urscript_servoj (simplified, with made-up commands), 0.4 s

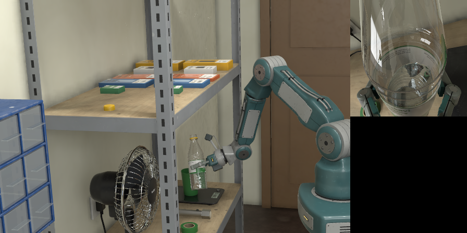R joints 57 54 104 -66 -59 -135, 468 -409 168, 93 -1 -36, -15 -91 -38, 57. Camera 497 1683 862, 2 -97 -23, -100 -1 -4
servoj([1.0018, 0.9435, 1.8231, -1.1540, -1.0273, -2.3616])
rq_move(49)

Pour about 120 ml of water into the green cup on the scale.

servoj([1.0363, 0.8108, 2.0173, -1.2500, -1.1660, -2.5696])
rq_move(67)
